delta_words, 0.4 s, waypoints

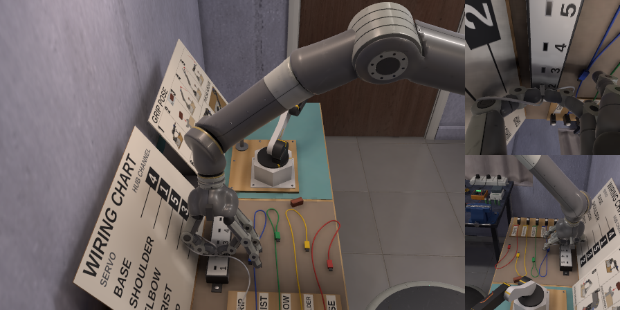R -79 845 608, 0 93 -36, 100 -2 -5, 2, tips 0 -14 157, 30 95 176, 0 11 159, -30 95 176. Camera 888, -3 66 75, 100 5 0

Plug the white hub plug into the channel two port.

R down 11 tipaway 0 close 2t500514491i500500500m500477485r500500500
